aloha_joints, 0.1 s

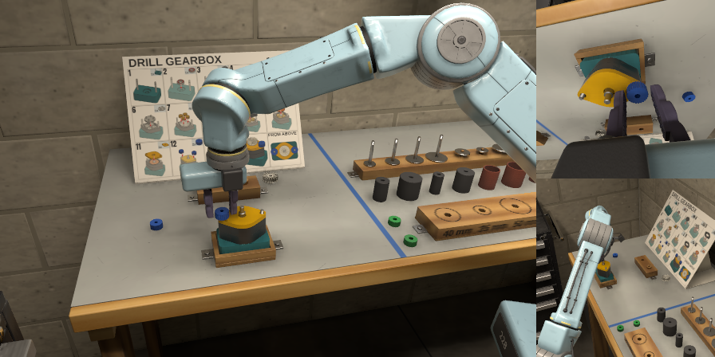R joints 26 48 34 71 -50 81 -130, 673 -92 101, 0 0 -100, 90 44 0, 29. Torso joints 472. Base. Camera 505 486 506, 15 -85 -50, -98 -18 1
[0.453, 0.838, 0.592, 1.246, -0.868, 1.407, -2.272, 0.41, 0.472, 0.000, 0.000, 0.000]

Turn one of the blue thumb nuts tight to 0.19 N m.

[0.457, 0.845, 0.605, 1.236, -0.884, 1.416, -2.371, 0.01, 0.472, 0.000, 0.000, 0.000]
